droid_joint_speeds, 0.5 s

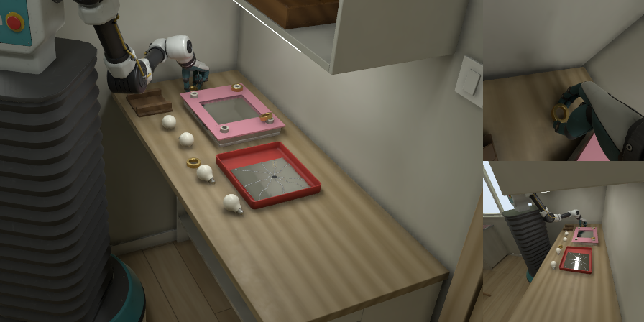R joints 16 8 73 -6 -53 21, 531 -326 15, 0 0 -100, 94 -33 0, 35, tips 15 22 124, 24 72 125, 6 72 125, -10 40 63, -21 39 58. Torso joints 431. Base. Camera -1412 -765 1033, 83 10 -55, 16 -98 6

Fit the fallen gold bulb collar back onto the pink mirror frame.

[-0.01, 0.02, 0.23, 0.04, -0.21, -0.03, 0.80, 0.001, 0.004, -0.002, 0.000, -0.008, -0.001, 0.000, -0.006, -0.002, 0.000, 0.000, -0.009, 0.000, 0.000, -0.005, 0.000, 0.000, 0.000, 0.000]
